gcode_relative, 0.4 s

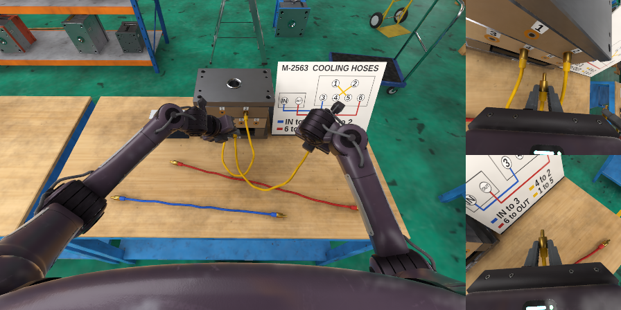R 550 -273 1005, 39 -34 -86, -66 -76 0, 17. L 625 -4 966, 42 -54 -73, 0 -81 59, 17. Base. Head 0 56. Camera 128 -1 1568, 55 0 -83, 0 -100 0

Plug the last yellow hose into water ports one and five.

T1 G91 G1 X14.2 Y30.8 Z-0.2 A0.1 B0.2 C9.5 S0.0
T2 G91 G1 X28.5 Y-23.5 Z-32.2 A0.0 B0.0 C0.0 S0.0
